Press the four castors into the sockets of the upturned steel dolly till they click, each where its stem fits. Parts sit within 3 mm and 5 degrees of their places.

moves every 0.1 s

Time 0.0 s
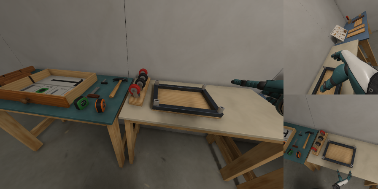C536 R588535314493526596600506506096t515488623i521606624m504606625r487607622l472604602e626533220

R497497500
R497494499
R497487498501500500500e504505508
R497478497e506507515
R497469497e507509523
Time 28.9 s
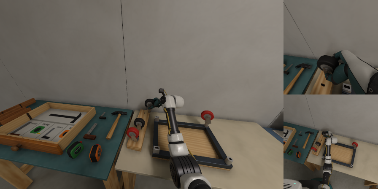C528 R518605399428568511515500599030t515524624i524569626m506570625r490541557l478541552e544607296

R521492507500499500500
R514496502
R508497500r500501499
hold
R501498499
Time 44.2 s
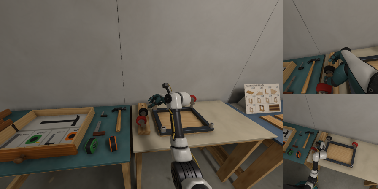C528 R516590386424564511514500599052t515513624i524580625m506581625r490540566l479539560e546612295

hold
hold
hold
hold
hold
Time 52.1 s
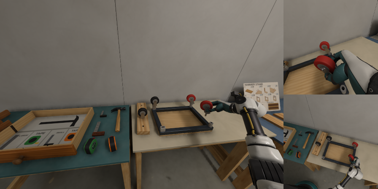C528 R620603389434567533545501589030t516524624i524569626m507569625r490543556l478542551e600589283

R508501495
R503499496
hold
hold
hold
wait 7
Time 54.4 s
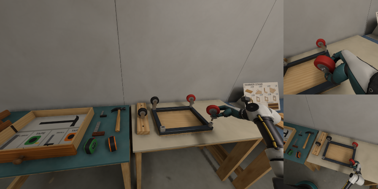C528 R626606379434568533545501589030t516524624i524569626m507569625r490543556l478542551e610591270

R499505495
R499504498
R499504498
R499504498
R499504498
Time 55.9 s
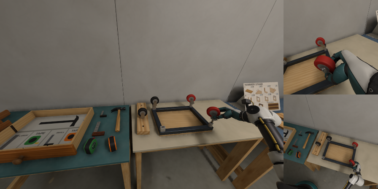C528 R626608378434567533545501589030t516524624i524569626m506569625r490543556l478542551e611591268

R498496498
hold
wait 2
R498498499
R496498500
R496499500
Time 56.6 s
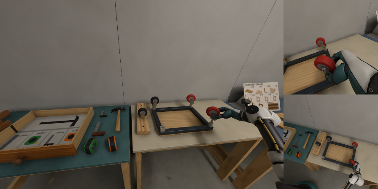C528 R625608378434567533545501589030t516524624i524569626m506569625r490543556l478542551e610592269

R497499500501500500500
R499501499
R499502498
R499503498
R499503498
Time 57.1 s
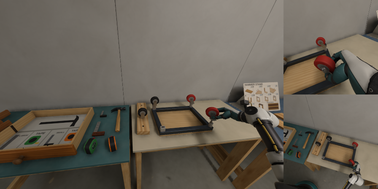C528 R625609379434567534545500589030t516524624i524569626m506569625r490543556l478542551e610592269

hold
hold
R499496498
R499491498
R499491498
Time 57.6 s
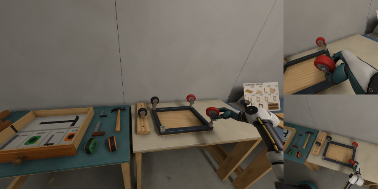C528 R626608378434567533545500589030t516524624i524569626m506569625r490543556l478542551e610592269

R498492498
hold
hold
hold
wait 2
R502497497
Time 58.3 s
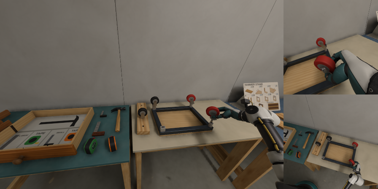C528 R625608378434567533545500589030t516524624i524569626m506569625r490543556l478542551e610592268

R504498497
R504498497
R501499497
R499500498
R498501498
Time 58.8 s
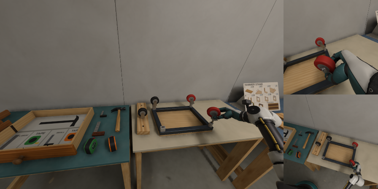C528 R627608378434567533545500589030t516524624i524569626m506569625r490543556l478542551e611591269

R498503498
R498504498
R499502498
hold
hold
hold
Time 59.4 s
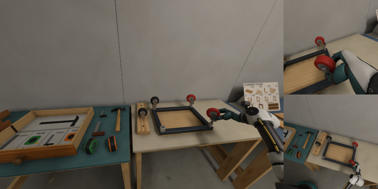C528 R627610378434567533545500589030t516524624i524569626m506569625r490543556l478542551e610592268

R499503498t504538484i498479493m499481492
R499509498t506550473i496472489m499474488
R499514498t507551472
R499513498t507552471i496470488m498472487
R499508498
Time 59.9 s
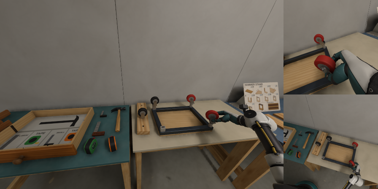C528 R627616378434567533545500589029t516525624i523569626m509569625r490543556l478542551e610594268

R499504497
hold
Rt506552470m495471486
hold
hold
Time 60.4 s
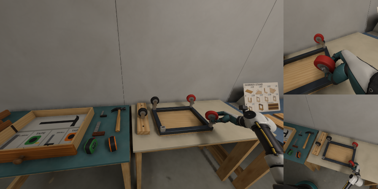C528 R627616378434567534545500589029t516525624i523569626m508569625r490543556l478542551e610594268

R500502498t502530490i499484496m498484495
R500503498t500499500i500499500m501500500
R499504498t500498500i500502500m501502500
Rt499496500i499504500m501504500
Rt499490499i499509499m500509499r500499502l500499501
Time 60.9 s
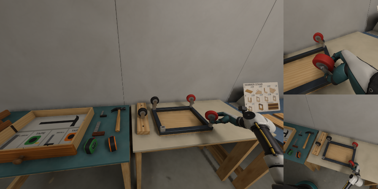C528 R627618378434567533545500589037t517521624i524573626m510573626r490543556l478542551e609595268

R499496498t498487499i500512499m498512499r500498504l500498504
R503491496t499492500i500507500m498507500r500499503l500499503
R508486493t499498500i500502500m498502500r500499506l501498503
R514479490t500502500l501498503
R518473488t500502500i500499500m499499500r500499505
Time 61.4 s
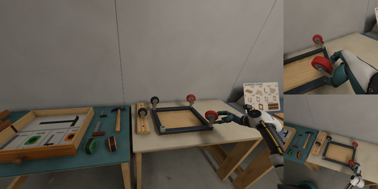C528 R631613376434567533545500589053t515512624i524581625m507581625r490540564l478538557e611592268

R521466487r500500502l501500502
R522463486r500500502
R520465487l500501501
R516470489l500500501
R511478491l500500501
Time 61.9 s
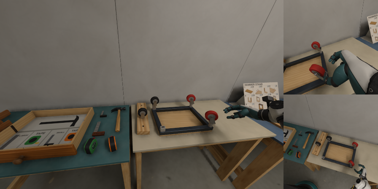C528 R641598371434567533545500589052t515513624i524581625m507581625r490540566l479539559e614583269

R507483493
hold
hold
R498498498
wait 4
R491498501
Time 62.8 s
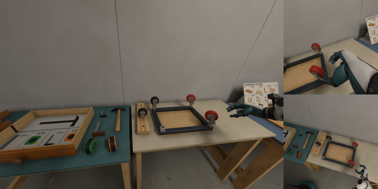C528 R642595370434567533545500589052t515513624i524581625m507581625r490540566l479539559e614581269

R483498504
R473498508
R466497511500500501500
R457496515501500502500
R451496518501500503500
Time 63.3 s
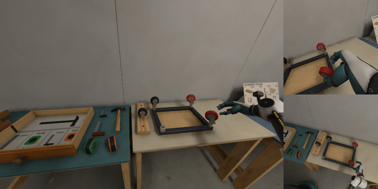C528 R627595376433566534545500589052t515513624i524581625m507581625r490540566l479539559e613586268

R450496518502500503500
R455495516
R465496512501500501500
R473498509501499501500
R482502506
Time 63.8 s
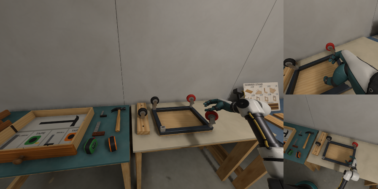C528 R610595383431563534544500590052t515513624i524581625m507581625r490540566l479539559e608593271

R488503503
R494502500
R497500499
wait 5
R499498499
hold
hold
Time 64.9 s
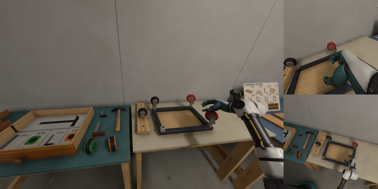C528 R608596384431563534544500590052t515513624i524581625m507581625r490540566l479539559e607595272

R499504499
R499509498
R499513497
R499513496
R499517496l500501501
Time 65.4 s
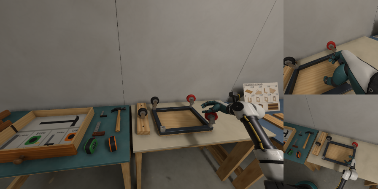C528 R608599384432564535544498590052t515513624i524581625m507581625r490540566l480539559e607596271

R498519497
R497519499
R496518500
Rl499500502
Rr501500500l498500502
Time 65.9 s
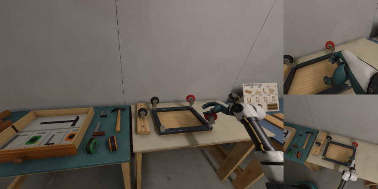C528 R610600383434567535544496590052t515513624i524581625m507581625r490540566l480539559e608596271

R492516502498500507500
hold
Rl498501501
hold
R492517502r500500499
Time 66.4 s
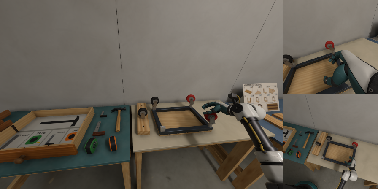C528 R610600383435567535544496589052t515513624i524581625m507581625r491540567l479539559e608596271

R492519502
R492520501r499500499l498500502
R492521501r499499499
R492521502
hold
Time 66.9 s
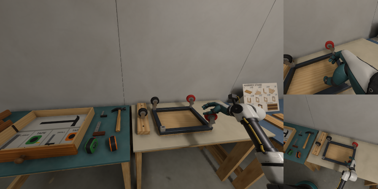C528 R610600383435567536545495589052t515513624i524581625m507581625r490540566l479539560e608597271

hold
R492522502r501500499
R491523502
R491525502
R492526502
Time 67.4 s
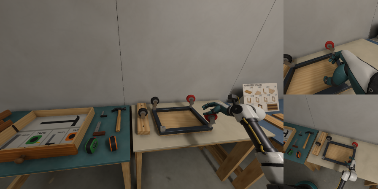C528 R611601383436568536545494589052t515513624i524581625m507581625r490540566l478539560e609597271

R492526502
hold
R491526502
hold
Rr501500499
hold
Rl498500501
R491521503
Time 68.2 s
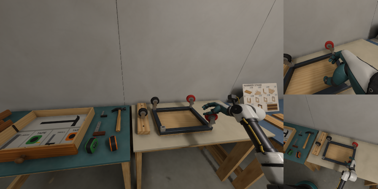C528 R611601383437568536545494589052t515513624i524581625m507580625r490540566l478539560e609597271

R491513504
R491504505r501499500l498499501
R492496506
R493488506
R496481504l498500501
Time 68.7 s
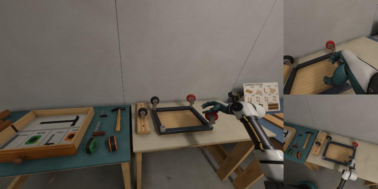C528 R609599383433566534545499589052t515513624i524581625m507580625r491539566l476538561e607596271

R497479501r500501500l500501500
R498486498r499501500l502501499
Rl503501499
hold
hold
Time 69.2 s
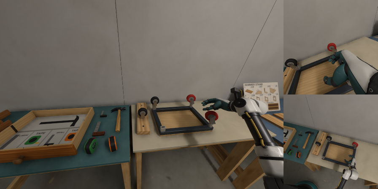C528 R608594384431563534544500590052t515513624i524581625m507580625r490540566l478539560e607594273

hold
hold
hold
R499499499
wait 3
R491499500
R482500502
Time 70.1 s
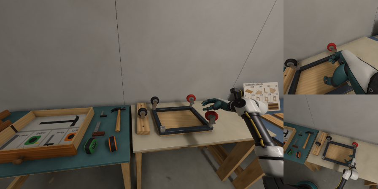C528 R608594384430563534544500590052t515513624i524581625m507580625r490540566l478539560e606594273

R469502505500498500500
R461502507500496500500
R451501509500493500500
R444499511500491500500
R439498512500488500500
